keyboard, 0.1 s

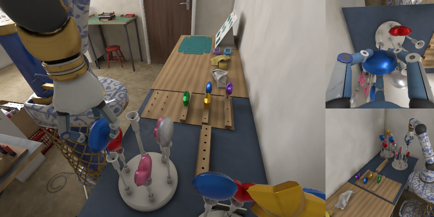R -165 268 246, 0 100 0, 73 0 68, 38, tips 0 -25 146, 23 13 146, -26 15 147. Base. Camera 600, -4 64 77, 100 7 0

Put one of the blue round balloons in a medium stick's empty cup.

> a1 f4 l2 x4
